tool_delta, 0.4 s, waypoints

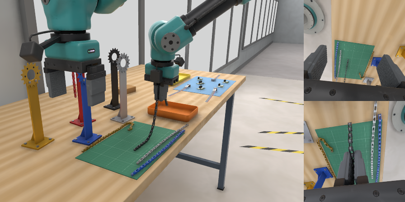R 30 247 797, -2 100 7, 89 5 -46, 5. L -148 149 491, 0 100 0, -86 1 50, 94. Camera 377, 0 32 95, 100 -1 0

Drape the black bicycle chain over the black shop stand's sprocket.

R502495416512514495495 L500500500
